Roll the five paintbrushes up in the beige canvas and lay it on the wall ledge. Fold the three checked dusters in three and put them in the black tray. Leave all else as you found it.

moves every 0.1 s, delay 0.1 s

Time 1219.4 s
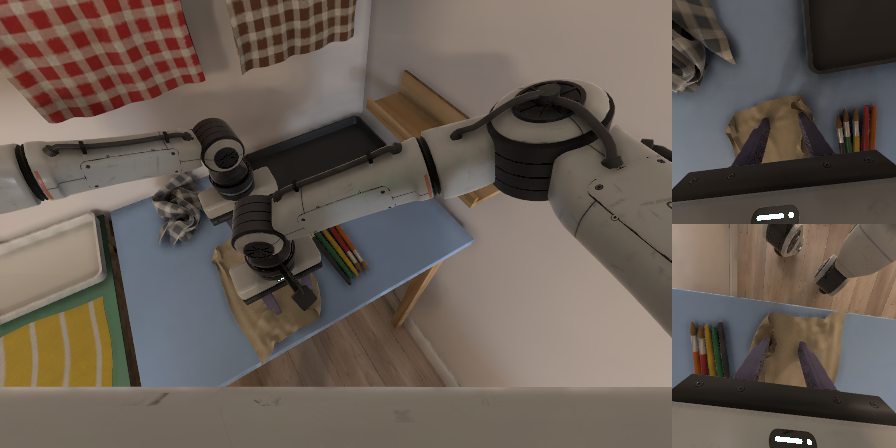C555 R478641302502600501412503452053e545544304 L457641338502600501588498548053e399552293 E500556

R496501498500500501509 L496502498500500500508
R497501498 L495503497
R497501498500500500508 L495503497500500500509
R496501498 L496502497
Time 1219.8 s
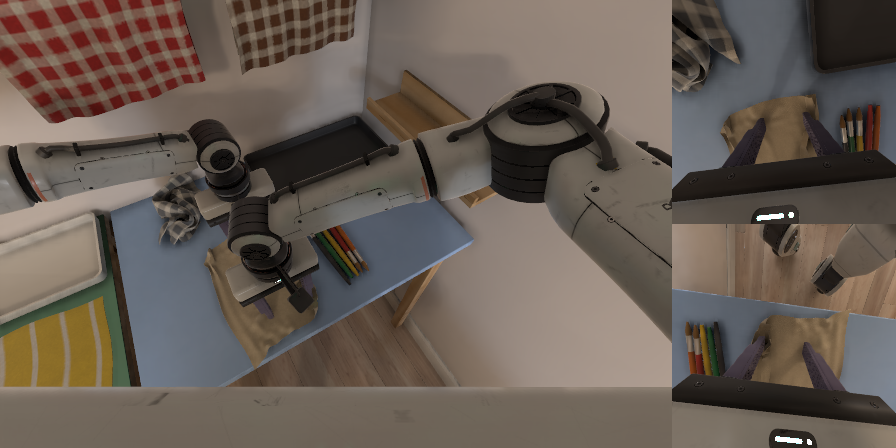C555 R476641301501600501412502452070e545545304 L456641337502600501588498548069e398552292 E500556

R496501498500500500509 L496502498500500500508
R497501498 L496502498
R497501498500500500508 L496502498500500500509
R496501498 L496502498
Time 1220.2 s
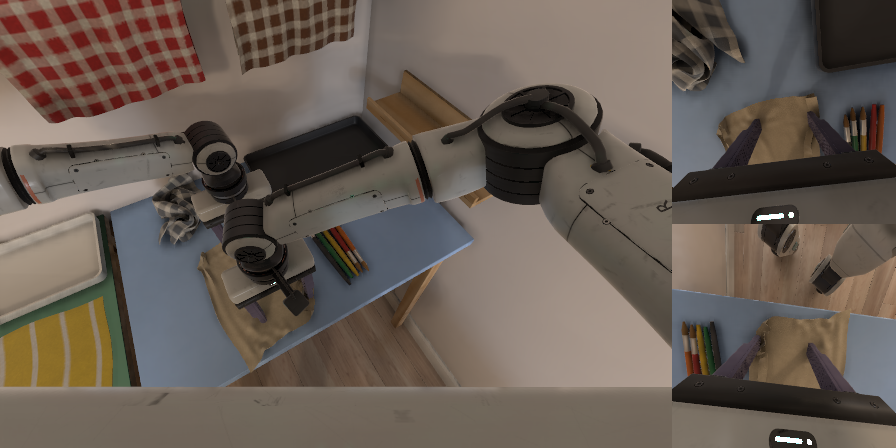C555 R475641300501600501412502452086e543545304 L454641336501600501588498548086e396551292 E500556

R496501498500500500509 L495502497500500500508
R496501498 L495502497
R496501498500500500508 L496503498499500500508
R497501498 L497502498
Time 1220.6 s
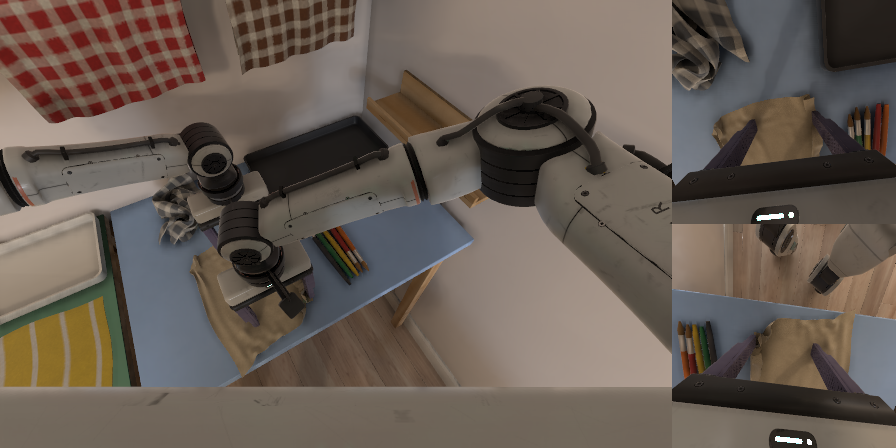C555 R473641299501600501412501452102e542545303 L453641335501600501588498548102e395551291 E500556

R497501499500500500508 L496502498500500500509
R497501498 L496502497
R497501498500500499509 L496503497500500499508
R497501498 L496502498
